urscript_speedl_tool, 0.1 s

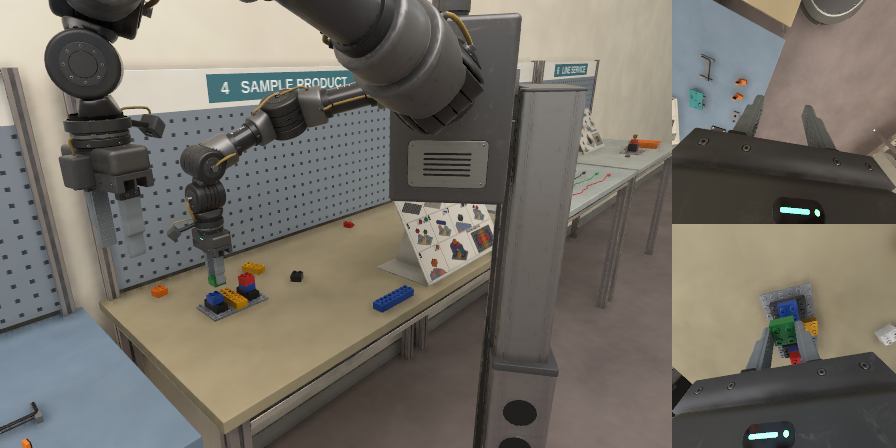R -311 478 1018, 1 100 0, -69 1 72, 31. L -275 195 526, 0 100 0, 83 0 -56, 54. Base. Camera 575, -1 32 95, 100 3 0

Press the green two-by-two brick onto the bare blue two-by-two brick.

speedl(in_tool([0.015, 0.018, 0.052, 0.00, 0.00, 0.00]), a=5) # right
rq_move(255) # right
speedl(in_tool([0.000, 0.000, 0.000, 0.00, 0.00, 0.00]), a=5) # left
rq_move(131) # left
set_base([0.000, 0.000, 0.00])
